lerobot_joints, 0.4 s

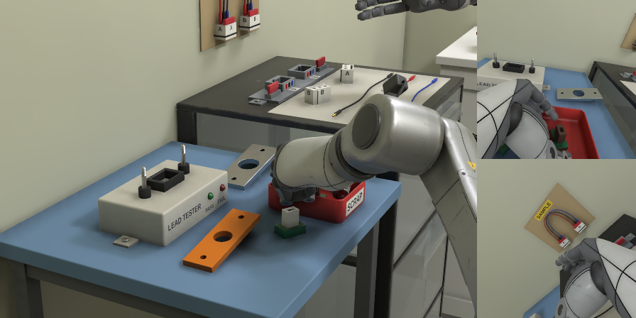R joints 11 43 9 130 61 -53 92, 611 -289 230, 34 93 -11, 92 -35 -14, 104, tips 9 -10 133, 25 112 135, 7 113 135, -11 113 131. L joints 27 32 -36 120 24 -64 84, 631 61 32, 11 -69 -71, -99 -15 0, 33, tips 13 -16 134, 16 -85 135, 7 -47 80, -11 -44 71. Torso joints 639. Camera 343 1008 443, 36 -86 -35, -92 -38 -1
{"right_j1.pos": 11.2, "right_j2.pos": 42.6, "right_j3.pos": 8.7, "right_j4.pos": 130.1, "right_j5.pos": 60.6, "right_j6.pos": -52.8, "right_j7.pos": 92.2, "right_grip.pos": 100, "right_thumb_x.pos": 8.8, "right_thumb_y.pos": -9.9, "right_thumb_z.pos": 133.1, "right_index_x.pos": 24.9, "right_index_y.pos": 112.2, "right_index_z.pos": 134.9, "right_middle_x.pos": 6.5, "right_middle_y.pos": 112.7, "right_middle_z.pos": 135.3, "right_ring_x.pos": -11.4, "right_ring_y.pos": 113.1, "right_ring_z.pos": 131.4, "left_j1.pos": 27.0, "left_j2.pos": 32.2, "left_j3.pos": -35.9, "left_j4.pos": 120.0, "left_j5.pos": 24.3, "left_j6.pos": -63.7, "left_j7.pos": 83.6, "left_grip.pos": 32, "left_thumb_x.pos": 13.0, "left_thumb_y.pos": -16.4, "left_thumb_z.pos": 133.9, "left_index_x.pos": 16.1, "left_index_y.pos": -84.7, "left_index_z.pos": 135.4, "left_middle_x.pos": 6.7, "left_middle_y.pos": -47.3, "left_middle_z.pos": 79.8, "left_ring_x.pos": -10.6, "left_ring_y.pos": -43.7, "left_ring_z.pos": 71.4, "t1.pos": 639.1}

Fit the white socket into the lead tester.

{"right_j1.pos": 11.2, "right_j2.pos": 42.6, "right_j3.pos": 8.7, "right_j4.pos": 130.1, "right_j5.pos": 60.6, "right_j6.pos": -52.8, "right_j7.pos": 92.2, "right_grip.pos": 100, "right_thumb_x.pos": 8.8, "right_thumb_y.pos": -9.9, "right_thumb_z.pos": 133.1, "right_index_x.pos": 24.9, "right_index_y.pos": 112.2, "right_index_z.pos": 134.9, "right_middle_x.pos": 6.5, "right_middle_y.pos": 112.7, "right_middle_z.pos": 135.4, "right_ring_x.pos": -11.4, "right_ring_y.pos": 113.1, "right_ring_z.pos": 131.4, "left_j1.pos": 28.7, "left_j2.pos": 32.8, "left_j3.pos": -35.0, "left_j4.pos": 121.6, "left_j5.pos": 25.8, "left_j6.pos": -66.4, "left_j7.pos": 84.5, "left_grip.pos": 32, "left_thumb_x.pos": 13.3, "left_thumb_y.pos": -16.5, "left_thumb_z.pos": 134.0, "left_index_x.pos": 16.1, "left_index_y.pos": -84.9, "left_index_z.pos": 135.4, "left_middle_x.pos": 6.5, "left_middle_y.pos": -47.2, "left_middle_z.pos": 79.4, "left_ring_x.pos": -10.6, "left_ring_y.pos": -43.3, "left_ring_z.pos": 70.6, "t1.pos": 639.1}
